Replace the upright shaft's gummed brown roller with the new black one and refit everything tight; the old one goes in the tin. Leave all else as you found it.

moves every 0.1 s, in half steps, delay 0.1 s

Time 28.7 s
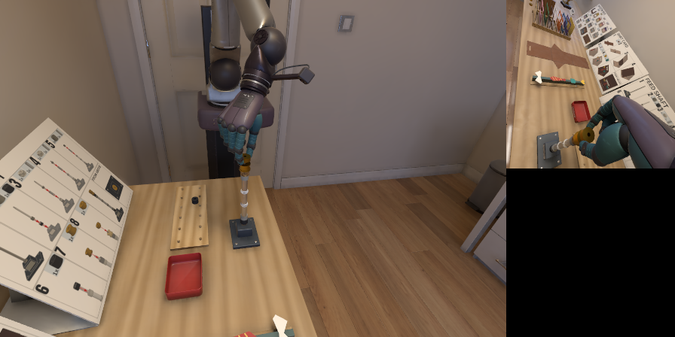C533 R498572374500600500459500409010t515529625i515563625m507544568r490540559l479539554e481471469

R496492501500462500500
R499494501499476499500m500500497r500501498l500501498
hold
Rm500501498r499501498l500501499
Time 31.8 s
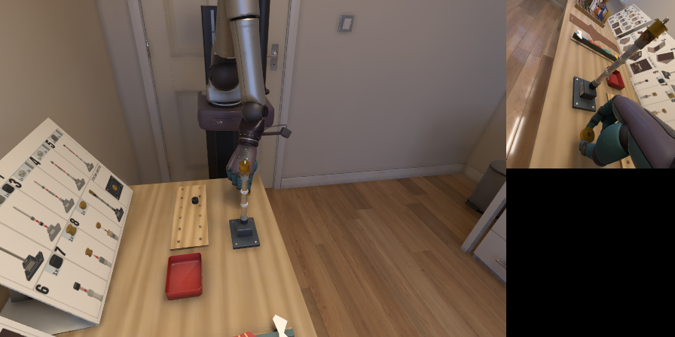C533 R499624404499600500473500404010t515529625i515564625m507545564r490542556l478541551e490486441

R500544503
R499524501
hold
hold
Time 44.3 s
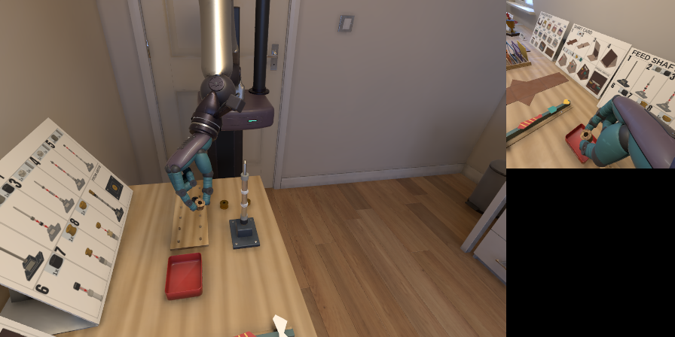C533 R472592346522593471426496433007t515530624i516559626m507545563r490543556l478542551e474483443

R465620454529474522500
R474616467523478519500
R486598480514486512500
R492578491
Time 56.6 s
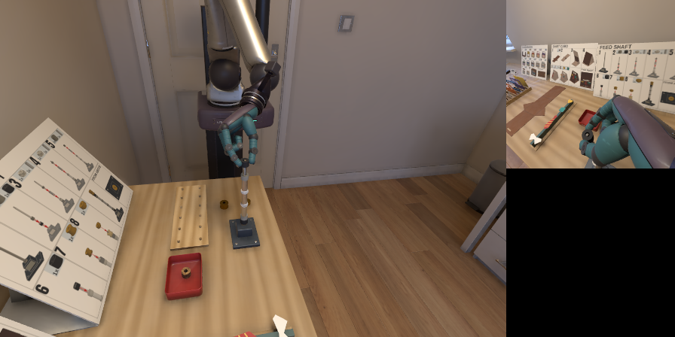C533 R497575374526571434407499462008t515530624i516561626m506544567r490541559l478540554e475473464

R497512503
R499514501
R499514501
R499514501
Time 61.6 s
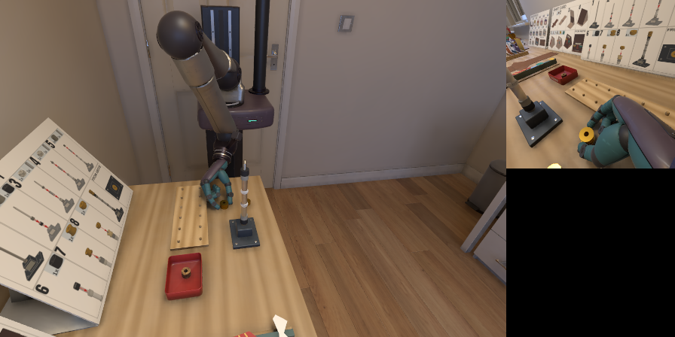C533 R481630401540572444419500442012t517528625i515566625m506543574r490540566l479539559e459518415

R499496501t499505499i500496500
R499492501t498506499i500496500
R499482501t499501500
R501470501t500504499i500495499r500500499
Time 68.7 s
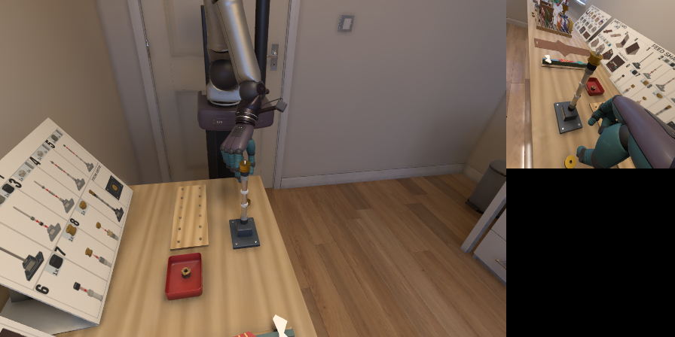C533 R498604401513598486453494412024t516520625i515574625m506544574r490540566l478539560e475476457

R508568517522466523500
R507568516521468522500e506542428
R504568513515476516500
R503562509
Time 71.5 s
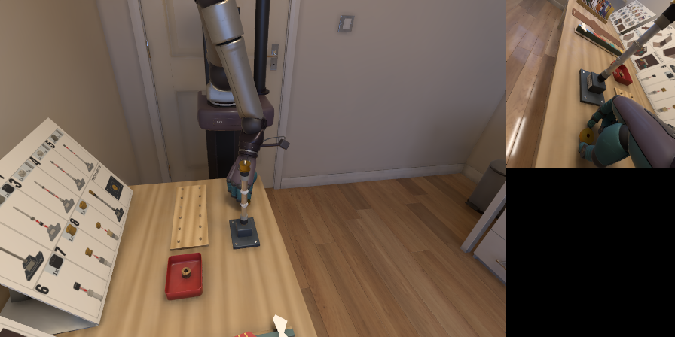C533 R499629404500600500472500404014t515528625i515569626m506544574r490540566l478539560e477494430

R498496504t500505500
R498488504t500505500
R498478504t500504499i501493498
R499458501t501509497i502490497m500500497r500500497l501501498
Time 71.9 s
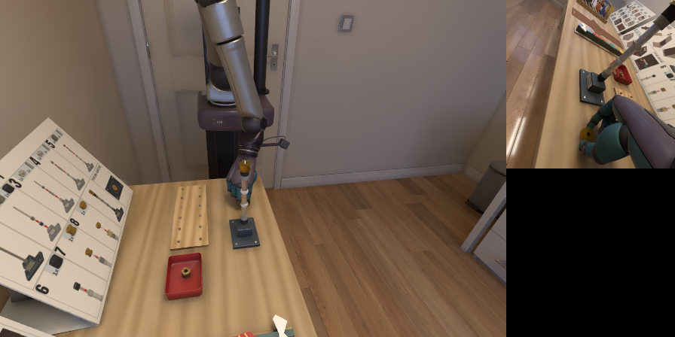C533 R499628404500600500472500404010t515530625i515566627m506544574r490540566l478539560e477493431

R499438501t501510496i502489496l501501497
R500414500t501513496i502489497m500500497r500500497
R499390501t501511497i501489497m500500497r500500497l501500497e496412633
R499372499m500500497r500500497e494410663
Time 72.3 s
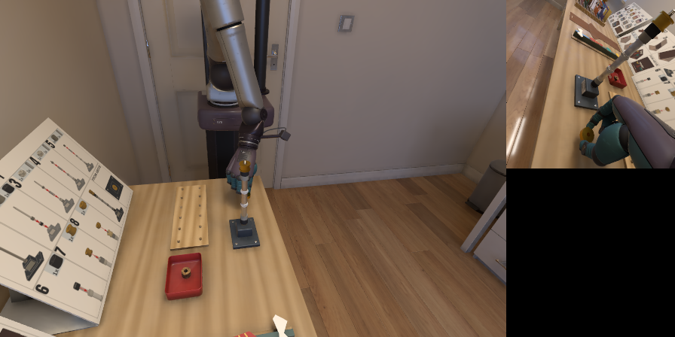C533 R499618404500600500472500404009t515530624i516564626m506544571r490540563l479540557e477482445

R497358497e493420679
R499352490m500500497r500500497l500500498e495436681
R499350482e496456671
R500354467
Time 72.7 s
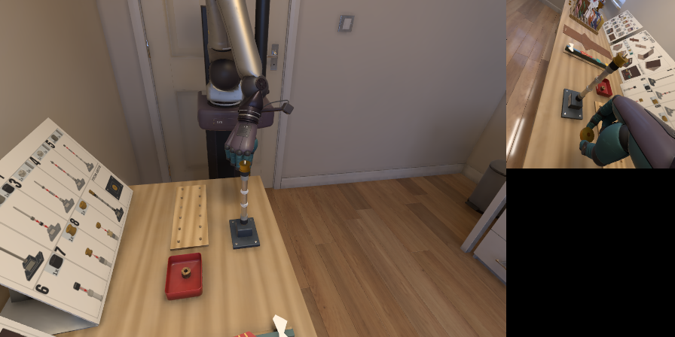C533 R499596403500600500472500404009t515530624i515564626m506544567r491540559l479539554e476470474

R500362453m500500497r499501498l500501498
R499376432
R497394409
R495422395m500501498r500501499l500501499
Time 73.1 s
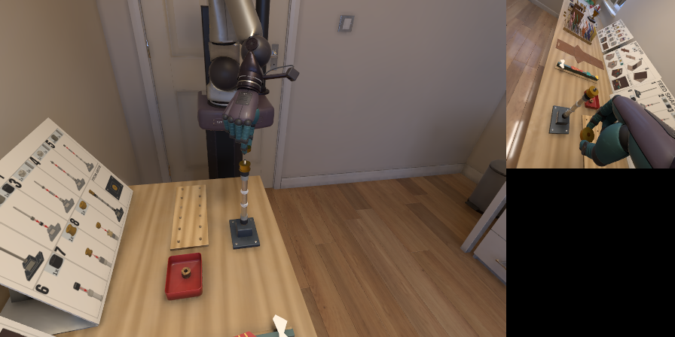C533 R499574395500600500472500404009t515530624i515564626m506544564r490541557l479540552e476468486

R493452391
R493482405
R494508429r500502499
R496518457
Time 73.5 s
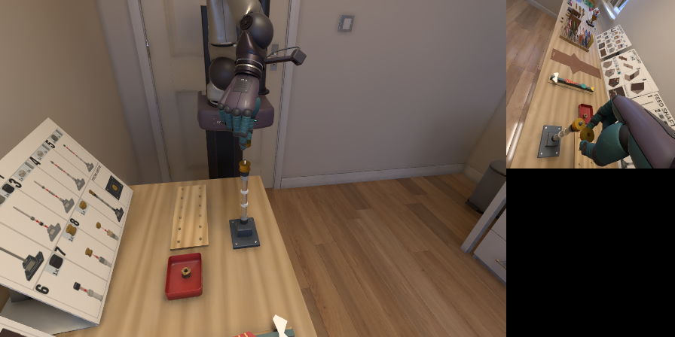C533 R498567377500600501472501404010t515530624i515564626m506545563r490542556l478541551e474470475

hold
hold
hold
R499500501
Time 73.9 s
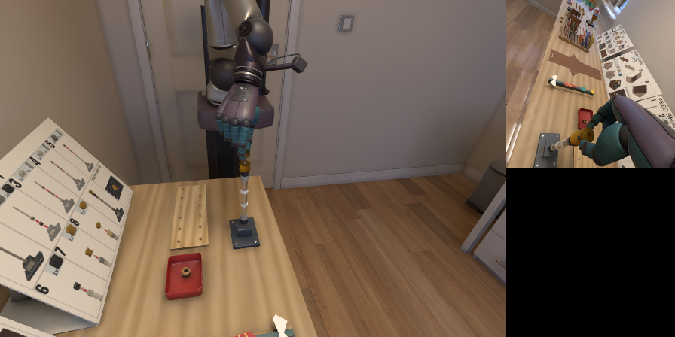C533 R498569374500600500472500404010t515530624i515564626m506545563r490543556l478541551e473471471

hold
hold
R499500501
R500502503
R500506503
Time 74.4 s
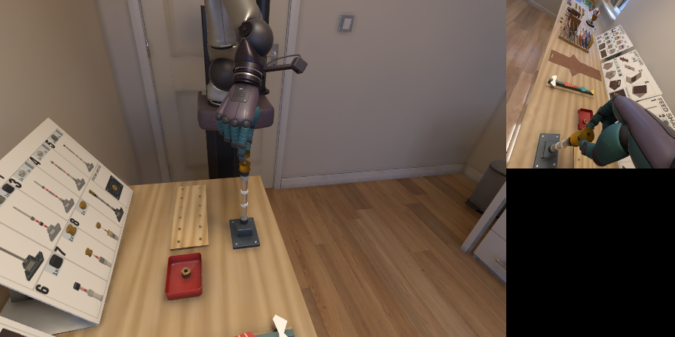C533 R498569374500600500472500404010t515530624i515564626m506545563r490543556l478541551e473471471

R500508503
R499510501
R499512501
R499512501
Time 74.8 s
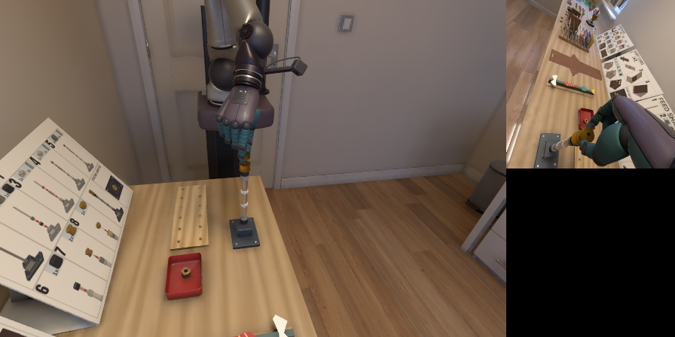C533 R498570374500600500472500404010t515530624i515564626m506545563r490543556l478541551e474471470

R499512501500502500500
R499510501500510500500
R497504500500520500500
R497504503500534500500
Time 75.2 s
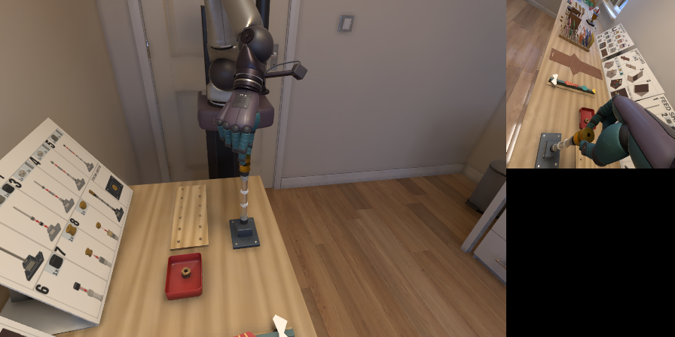C533 R498572374500600500470500405010t515530624i515564626m506545563r490543556l478541551e474471468

R497504503500544500500
R497504503500550500500
R499502501500554500500
R497504503500554500500
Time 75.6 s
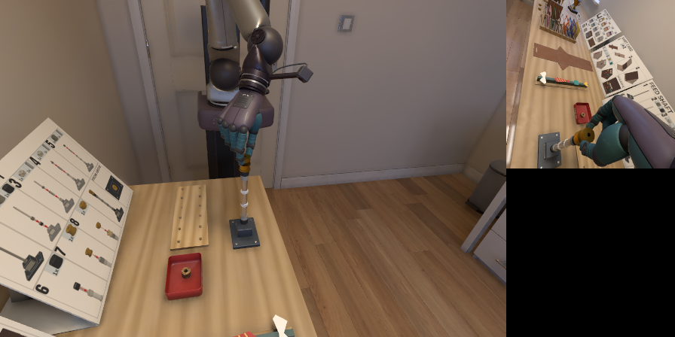C533 R498572374500600500449500414010t514530624i515564626m506545563r490543556l478541551e476472465

R499502501500552500500
R497504503500538500500
hold
Rt503512498i501490498
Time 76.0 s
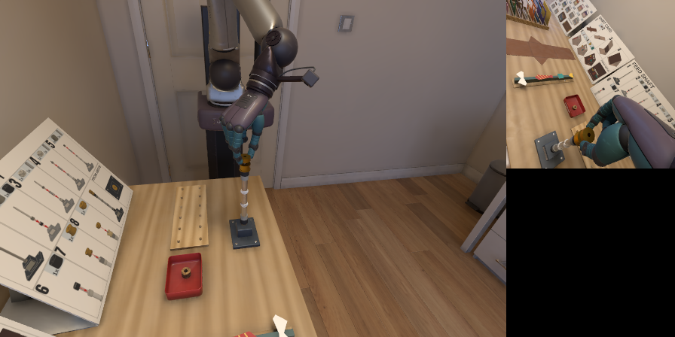C533 R498572374500600499428500431010t514530624i515564626m506545563r490543556l478541551e479474461

hold
hold
hold
R496502501t501506499i501495499
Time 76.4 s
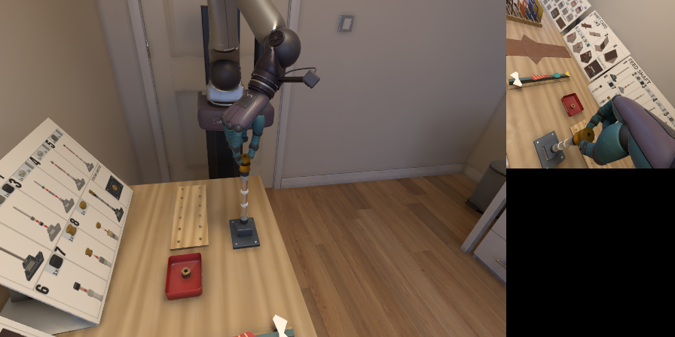C533 R498572374500600499427500431010t515530625i515564626m506545562r490543556l478541551e479474461

Rt500499500i500499500
Rt500498500i500502500
R496502504t500496500i500504500
R483500516t500492499i500509499m500500502r500499502l500499502
R471498530i500506499m500497504r500497503l500499504
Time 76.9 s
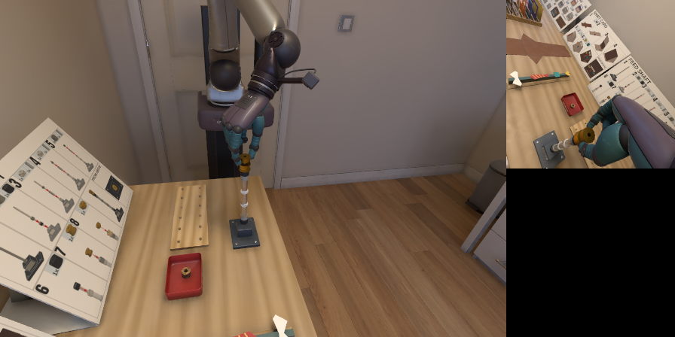C533 R497572375500600500427500432019t514523625i515570626m506545563r490542557l478541552e479474461

R471498530t501497499m500500507r500499505l500499503
Ri500499500m500500506r500499503l501499505
Ri500499500m500500506r500501505l501499504
Rt500501500m500500502r500499505l501499504
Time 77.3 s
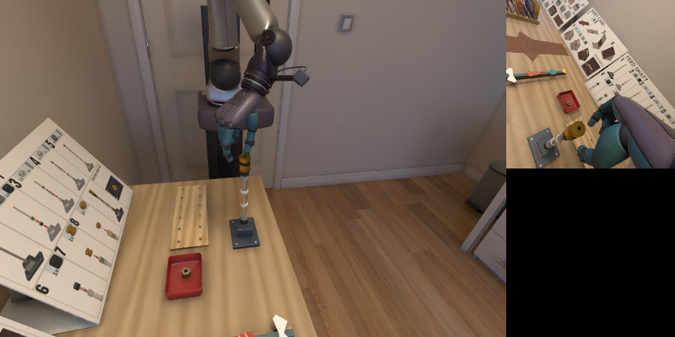C533 R494572378500600500427500432021t515522624i515571625m506543571r490541562l479539558e478472465

Rm500500502
Rm500500502r500500502
R489496494t500501500i500498500m500500503r500500501
R472496479t500506499i500493499m500500501r499500500l500500499
R480496470t500501500i500498500m500500501r500500501l500500501
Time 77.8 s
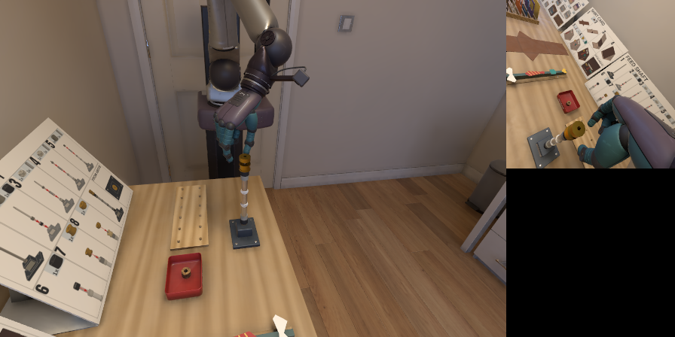C533 R494572377500600500427500432019t515523624i515570625m506543573r490541565l479539559e477473464

R514498474t500507499i501493499m500500499r500500499l500500499
R540498470t500499500i500499500m500500501r500500501l500500501
R542498455t502506499i501494498m500500499r500500499l500500499
R548498463t507511498i501490497m500500497r500500497l501500497
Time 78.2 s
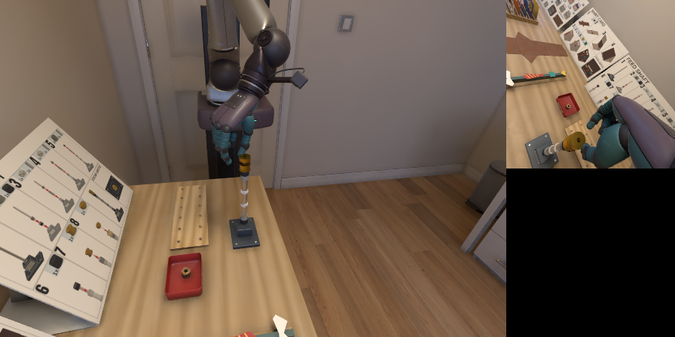C533 R496572372500600500427500431018t506521624i516564625m507543573r490540566l478539559e478474459

R562500499t509518497i501488497r500500497l501501497
R547500533t507521496i501492498m500500497r500500497
R506500544t501496501i499511503m500500502r500500502l500500502
R469498546t500490503m500499503r500500502l500500502
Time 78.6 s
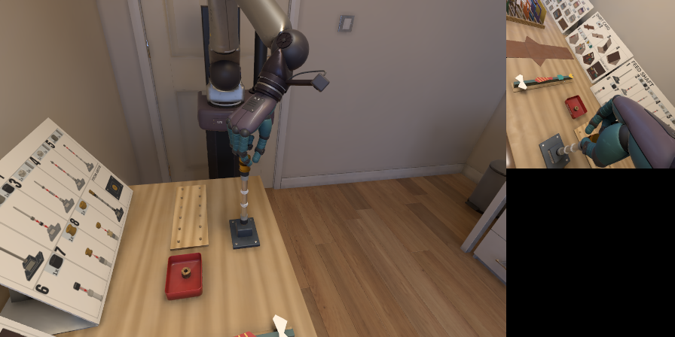C533 R503572373500600500427500431000t515536621i517556622m507543570r490540563l479540557e480475459

R459498555500500500500i498512503
R444502545i498511502m500501502r500500502l500500502
R415502512i495511502
R410504483i492508501
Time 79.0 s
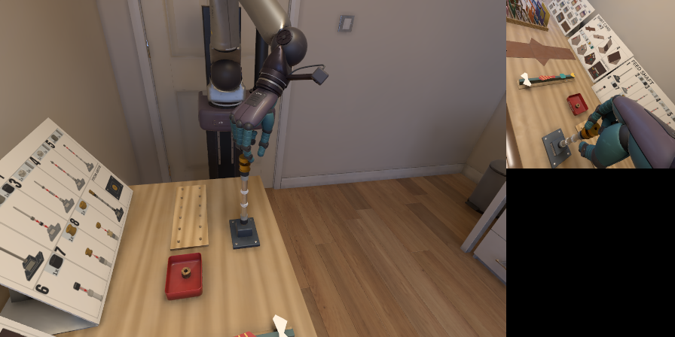C533 R503571376503600498430500428012t515527624i522564625m507543573r490540565l479539559e478472465

R441504478i490510501
R497502473
R538500447i500497500
R551502458i501496499
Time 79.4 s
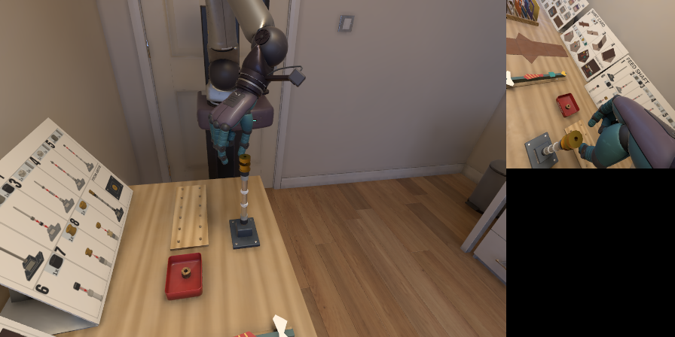C533 R493572373500600500427500431018t509525624i514572626m507544574r490540566l479539560e477474460

R567502498t509504500i501496499
R550502533t512512500
R506500544t504506499i500499500
R469496546t500501500
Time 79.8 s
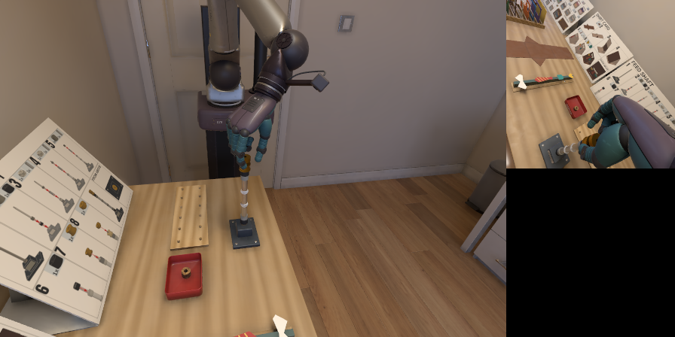C533 R503572372500600500427500431014t516527624i515568625m507544574r490540566l479539560e480475458

R457498554
R451500544
R438500501t499499500i499492499
R449500463i500493499
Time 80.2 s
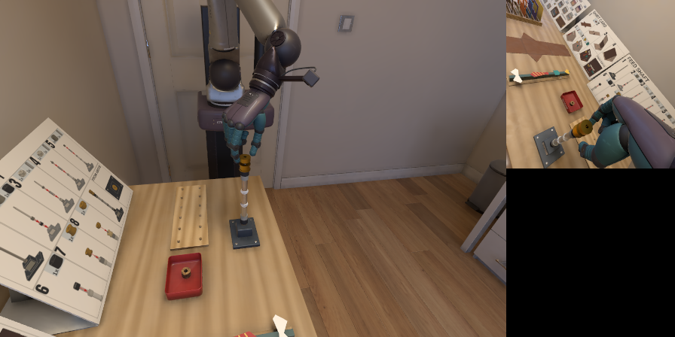C533 R497572379500600499427500431015t515527624i515570625m507544574r490540566l479539560e478472465

R490500454i500498500
R527500458i500501500
R537498452
R546498462t506501500
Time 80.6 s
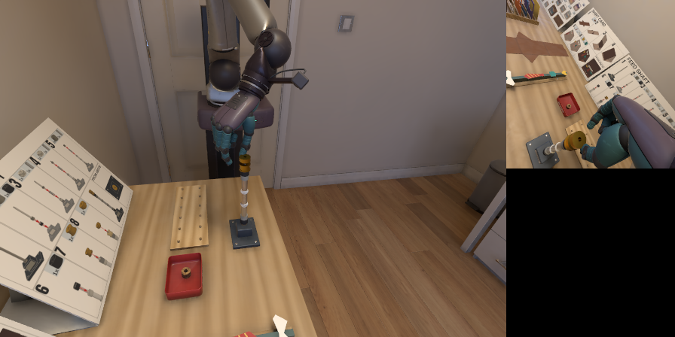C533 R495572373500600500427500432017t507524624i515567625m507544574r490540566l479539560e478475459

R564498500t510506500
R549500534t510512499
R506498547t503505500
R467498547t500501500
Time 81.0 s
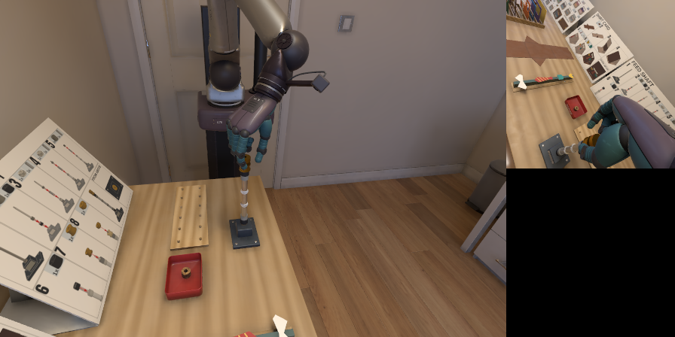C533 R503572373500600500427500431013t517528624i515567625m507544574r490540566l479539560e480475458

R460498554t498499500
R451500544
R439498502i500493499
R450498465i500493499e496504487
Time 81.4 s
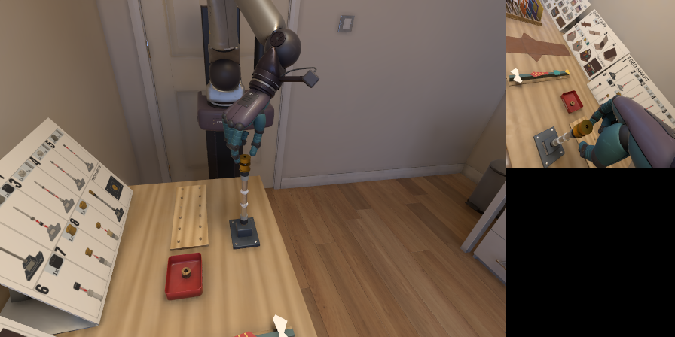C533 R497572379500600499427500431015t515527624i515570626m507544574r490540566l479539560e477472465

R490500454i500498500
R527500458
R538498450i500501500
R544498462t506501501
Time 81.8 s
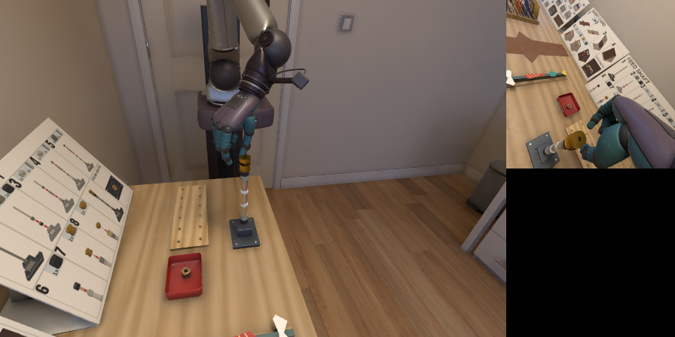C533 R496572372500600501427500431020t506521624i515567625m507544574r490540566l479539560e479474459

R562500499t510506500
R547500535t509511499
R509498547t503504499
R467496547t499501500
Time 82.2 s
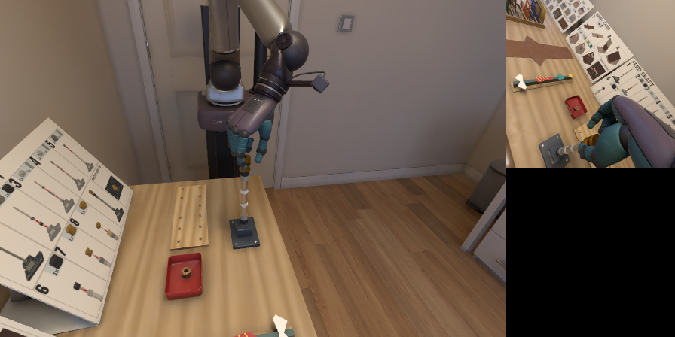C533 R503573372500600500427500431014t517527624i515567625m507544574r490540566l479539560e481475459

R459498553t498499500
R449500542
R438500504i499493499
R450500465i500493499
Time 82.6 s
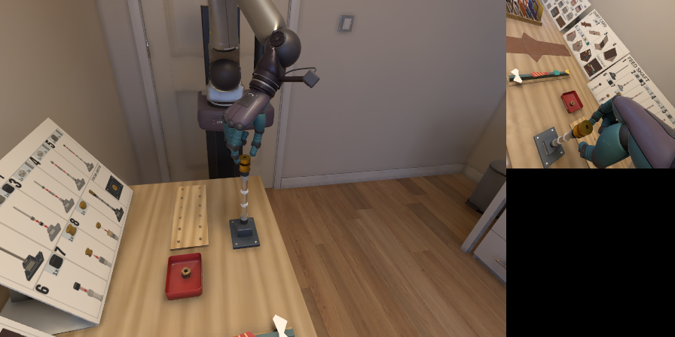C533 R496572379500600499427500431015t516526624i515568625m507544574r490540566l479539560e478472465

R489500456i500498500
R527500458i501500500
R537498452i500501500
R545498463
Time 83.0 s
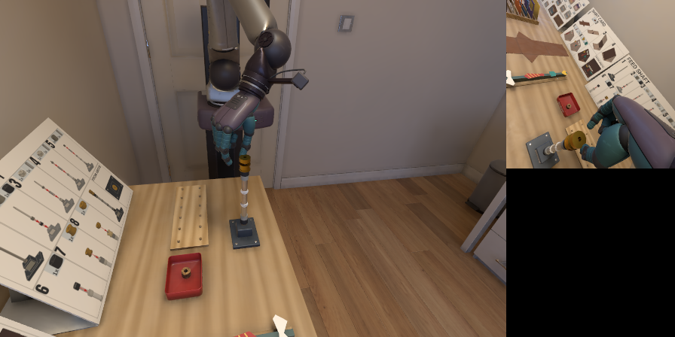C533 R495573372500600500427500431020t507520624i515567625m507544574r490540566l479539560e478474459

R564498500t510507500
R549500534t509512499
R507500545t503505500
R461498540t499500500
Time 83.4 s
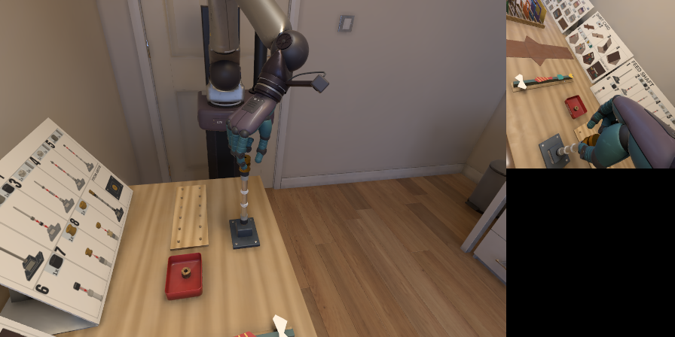C533 R503573373500600500427500431013t518528624i515567625m507544574r490540566l479539560e480475458

R440498535
R441500536i499498500
Ri500496500
R484498512i500499500
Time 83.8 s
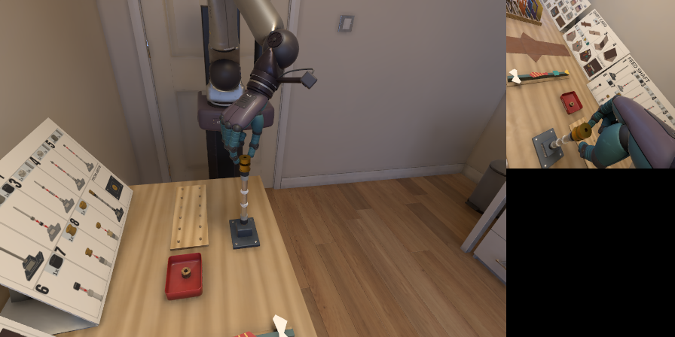C533 R495572378500600500427500431015t516526624i515568625m507544574r490540566l479539560e478472465

hold
hold
hold
R479498484
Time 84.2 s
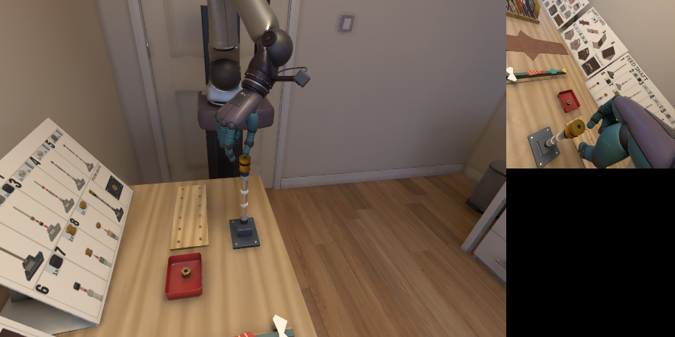C533 R495573378500600500427500431015t516526624i515567625m507544574r490540566l479539560e478472465

R467498468
R488500464
R526500470
R544500462
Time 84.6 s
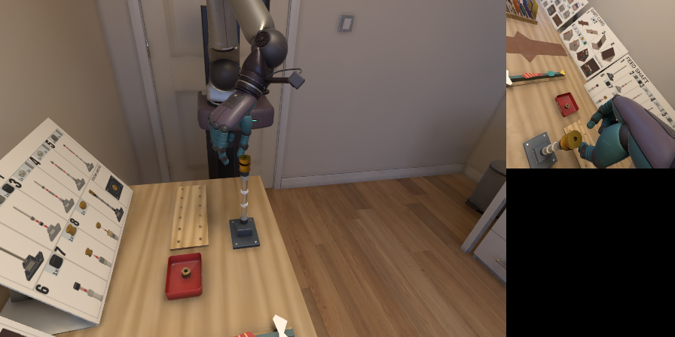C533 R494573373500600500427500432016t510525624i515567625m507544574r490540566l479539560e477474462

R542498452
R554498479t509503501
R562498522t512511500
R530500546t506510499
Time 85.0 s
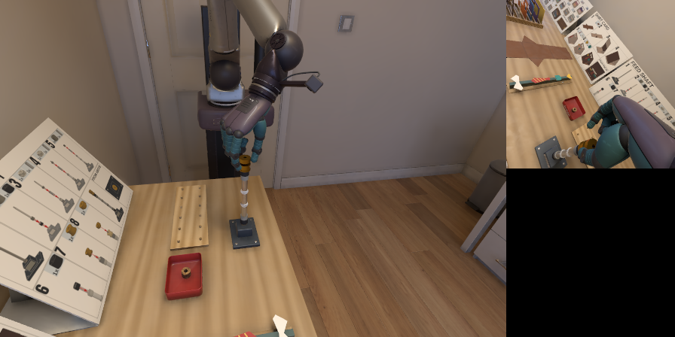C533 R501573370500600500427500431016t516525625i515567625m507544574r490540566l479539560e480476456

R486498546t500502500
R459498547t498499500
R455500554
R444500528i499495499
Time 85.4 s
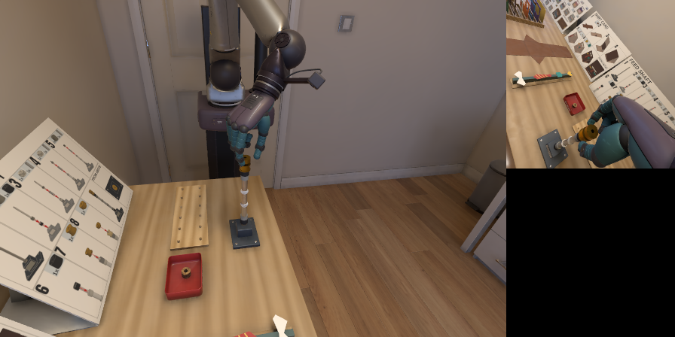C533 R499573377500600500427500431017t516527625i515573626m507544574r490540566l479539560e479473463

R438498481i500492499
R466500455t499500500i500497500
R510500455
R537500457i500501500
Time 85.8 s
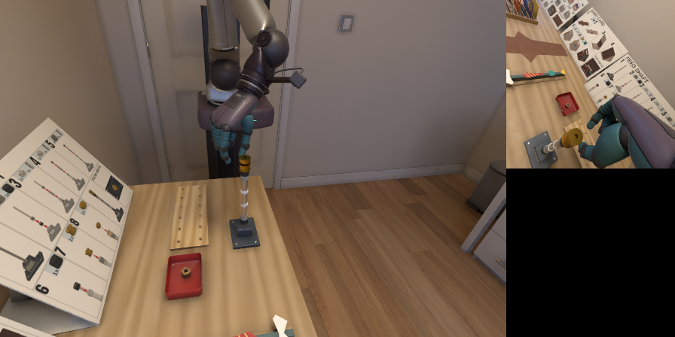C533 R493573374500600500427500432015t512526624i515567626m507544574r490540566l479539560e477474462

R540498452t503501500
R554498479t509503500e523512472
R563500520t512510500
R531500545t508511499
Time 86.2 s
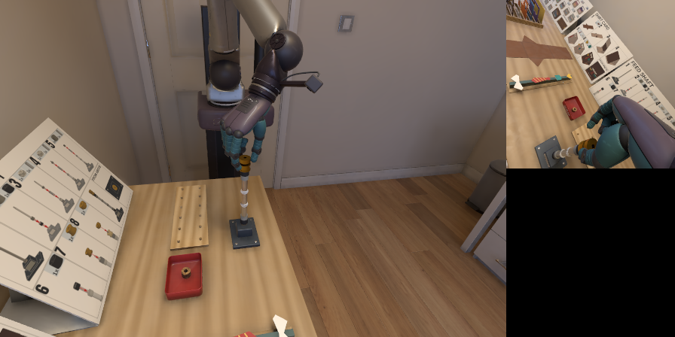C533 R503573371500600500427500431015t516526625i515567625m507544574r490540566l479539560e480476457

R486498546t501502500
R458496548t499499500
R453500552t497498500
R443500527i499495499
